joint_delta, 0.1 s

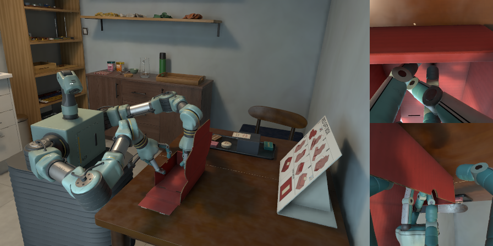R joints 92 31 -68 127 108 -95 13, 447 2 62, 37 50 -79, -45 83 31, 69, tips 0 -44 145, 37 21 144, -36 21 144. L joints 109 19 -99 79 -107 110 45, 547 81 26, 0 -1 -100, 93 36 0, 31, tips 0 -34 130, 11 -12 155, -18 -8 155. Torso joints 63. Base. Camera 793 -962 620, -24 91 -34, 96 27 4

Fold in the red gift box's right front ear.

R488538516493518507451499t500503499i500500500m500500500 L486502495510492488512508t500500500i512493500m503500500 B500500500
